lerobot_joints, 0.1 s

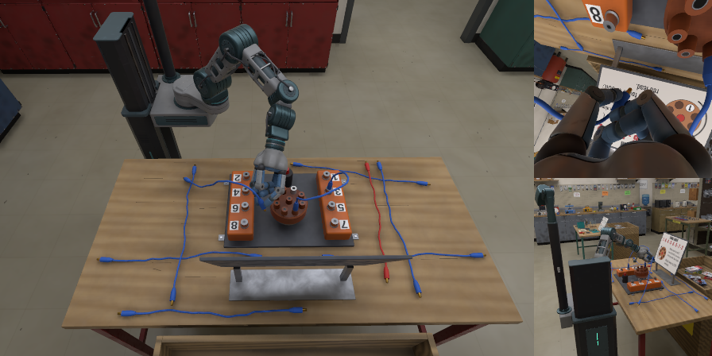R joints 38 5 32 95 47 14 -32, 386 -622 223, -21 -78 -59, 80 -48 35, 9, tips 0 -14 159, -15 0 130, 0 14 157, 23 0 97. Torso joints 570. Base. Camera 390 -1143 990, 1 62 -78, 100 -1 0
{"j1.pos": 38.4, "j2.pos": 5.3, "j3.pos": 31.7, "j4.pos": 95.1, "j5.pos": 47.1, "j6.pos": 14.0, "j7.pos": -31.6, "grip.pos": 6, "thumb_x.pos": 0.0, "thumb_y.pos": -14.3, "thumb_z.pos": 159.4, "index_x.pos": -14.8, "index_y.pos": 0.0, "index_z.pos": 129.7, "middle_x.pos": 0.0, "middle_y.pos": 13.8, "middle_z.pos": 156.7, "ring_x.pos": 22.7, "ring_y.pos": 0.0, "ring_z.pos": 97.0, "t1.pos": 570.4, "forward.pos": 0.0, "left.pos": 0.0, "turn_left.pos": 0.0}

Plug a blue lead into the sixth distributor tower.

{"j1.pos": 36.7, "j2.pos": 3.4, "j3.pos": 25.0, "j4.pos": 105.7, "j5.pos": 44.2, "j6.pos": 11.3, "j7.pos": -39.9, "grip.pos": 0, "thumb_x.pos": 0.0, "thumb_y.pos": 0.0, "thumb_z.pos": 152.3, "index_x.pos": -17.2, "index_y.pos": 0.0, "index_z.pos": 127.1, "middle_x.pos": 0.0, "middle_y.pos": -3.0, "middle_z.pos": 147.6, "ring_x.pos": 23.5, "ring_y.pos": 0.0, "ring_z.pos": 99.4, "t1.pos": 570.4, "forward.pos": 0.0, "left.pos": 0.0, "turn_left.pos": 0.0}
